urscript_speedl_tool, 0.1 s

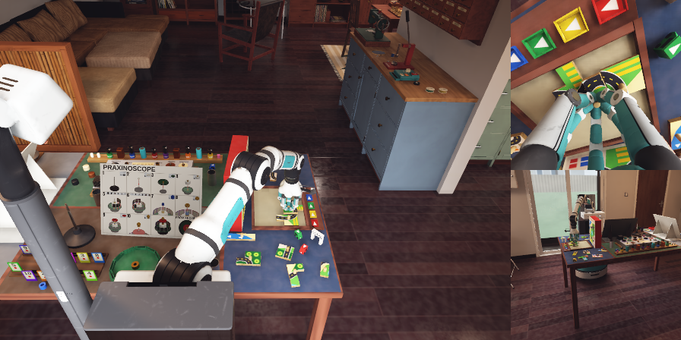R 172 1053 1124, 0 100 -1, -97 0 -23, 6, tips 0 -11 146, 11 -3 147, 7 10 146, -6 9 147, -10 -3 146. Base. Camera 1880, 1 60 80, 100 -2 0

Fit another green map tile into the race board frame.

speedl(in_tool([0.000, 0.000, 0.000, 0.00, 0.00, 0.00]), a=5)
rq_move(255)
set_thumb([0.000, 0.000, 0.000])
set_index([0.000, 0.000, 0.000])
set_middle([-0.010, -0.010, -0.010])
set_ring([0.000, 0.000, 0.000])
set_little([0.000, 0.000, 0.000])
set_base([0.000, 0.000, 0.00])
